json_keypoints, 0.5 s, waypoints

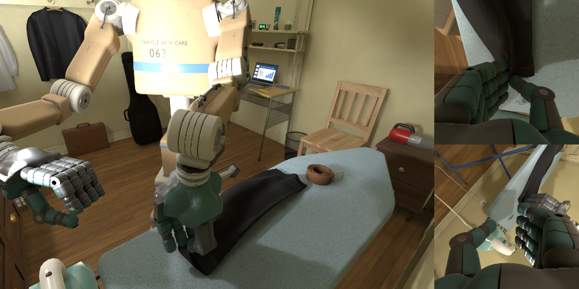R 653 -86 984, 13 81 -58, -23 59 78, 45, tips 0 -37 180, 43 33 183, 14 33 183, -14 33 183, -43 33 183. L 667 179 942, -11 -10 -99, 71 69 -15, 0, tips 0 18 179, 43 -6 183, 14 -6 183, -14 -6 183, -43 -6 183. Camera 1027 275 1359, -89 -9 -45, -11 99 1
{"right": {"points": [638.2, -183.2, 1052.6, 660.6, -105.1, 958.5, 646.0, -67.2, 1008.7], "thumb": [0.0, -37.1, 180.4], "index": [42.7, 33.3, 183.5], "middle": [14.2, 33.3, 183.5], "ring": [-14.2, 33.3, 183.5], "little": [-42.7, 33.3, 183.5]}, "left": {"points": [679.8, 191.2, 1061.2, 673.9, 185.9, 941.0, 659.8, 172.0, 944.0], "thumb": [0.0, 18.4, 179.2], "index": [42.7, -6.4, 183.2], "middle": [14.2, -6.4, 183.2], "ring": [-14.2, -6.5, 183.3], "little": [-42.7, -6.4, 183.2]}}

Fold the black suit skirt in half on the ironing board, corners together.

{"right": {"points": [638.2, -184.0, 1052.6, 660.5, -106.0, 958.4, 645.8, -67.9, 1008.8], "thumb": [0.0, -36.4, 179.9], "index": [42.7, 32.5, 183.5], "middle": [14.2, 33.5, 183.5], "ring": [-14.2, 33.5, 183.5], "little": [-42.7, 32.5, 183.5]}, "left": {"points": [673.8, 188.1, 1041.7, 676.8, 191.6, 921.3, 662.5, 177.6, 922.2], "thumb": [0.0, -3.4, 169.4], "index": [42.7, 2.5, 179.2], "middle": [14.2, 2.5, 179.2], "ring": [-14.2, 2.5, 179.2], "little": [-42.7, 2.5, 179.2]}}
